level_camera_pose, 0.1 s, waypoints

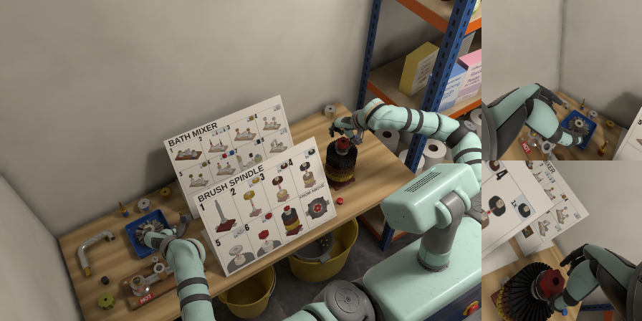R 224 1147 970, -1 100 0, -70 -1 72, 37, tips 4 4 103, 13 71 105, 5 36 62. L -317 1085 631, -2 66 75, 100 1 2, 41, tips 13 -2 104, 12 -76 106, 5 -37 62. Base. Camera 1347, -7 78 62, 100 9 0
R556787492499600500430499572037t500500500i500500500m500500500 L421771408498566575600501502041t500500500i500500500m500500500 B500500500

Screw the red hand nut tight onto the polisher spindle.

R548787492500600500429500570040t508497501m500500499 L420772408498566575600500502040m500500499 B500500501
